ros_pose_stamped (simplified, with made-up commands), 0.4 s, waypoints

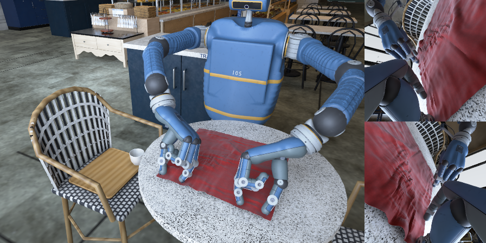R 965 27 776, 51 -2 -86, 8 100 3, 30, tips 25 34 199, 27 112 200, 11 70 120, -19 65 107. L 976 299 775, 60 0 -80, -4 100 -3, 29, tips 25 -36 198, 27 -112 200, 11 -70 119, -18 -65 107. Camera 1571 354 1345, -79 -39 -48, -45 89 1
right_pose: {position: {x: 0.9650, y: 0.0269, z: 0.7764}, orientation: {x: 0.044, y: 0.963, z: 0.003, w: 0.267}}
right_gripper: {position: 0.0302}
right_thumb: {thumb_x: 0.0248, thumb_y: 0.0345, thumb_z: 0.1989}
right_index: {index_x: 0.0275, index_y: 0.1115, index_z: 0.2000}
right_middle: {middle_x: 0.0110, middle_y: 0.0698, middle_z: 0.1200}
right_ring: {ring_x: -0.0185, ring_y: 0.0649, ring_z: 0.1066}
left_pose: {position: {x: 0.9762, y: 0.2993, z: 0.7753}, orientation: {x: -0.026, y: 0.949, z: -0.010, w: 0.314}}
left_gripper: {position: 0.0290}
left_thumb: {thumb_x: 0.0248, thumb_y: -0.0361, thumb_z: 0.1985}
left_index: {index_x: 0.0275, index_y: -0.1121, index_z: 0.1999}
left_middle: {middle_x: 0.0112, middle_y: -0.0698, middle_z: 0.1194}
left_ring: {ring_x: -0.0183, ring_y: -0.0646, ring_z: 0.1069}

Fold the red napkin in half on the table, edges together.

right_pose: {position: {x: 0.9652, y: 0.0309, z: 0.7720}, orientation: {x: 0.043, y: 0.963, z: 0.010, w: 0.266}}
right_gripper: {position: 0.0131}
right_thumb: {thumb_x: 0.0299, thumb_y: 0.0429, thumb_z: 0.1978}
right_index: {index_x: 0.0272, index_y: 0.1117, index_z: 0.2000}
right_middle: {middle_x: 0.0109, middle_y: 0.0698, middle_z: 0.1201}
right_ring: {ring_x: -0.0185, ring_y: 0.0649, ring_z: 0.1067}
left_pose: {position: {x: 0.9760, y: 0.2958, z: 0.7718}, orientation: {x: -0.025, y: 0.950, z: -0.015, w: 0.312}}
left_gripper: {position: 0.0232}
left_thumb: {thumb_x: 0.0302, thumb_y: -0.0419, thumb_z: 0.1978}
left_index: {index_x: 0.0273, index_y: -0.1123, index_z: 0.1999}
left_middle: {middle_x: 0.0111, middle_y: -0.0698, middle_z: 0.1195}
left_ring: {ring_x: -0.0183, ring_y: -0.0646, ring_z: 0.1070}
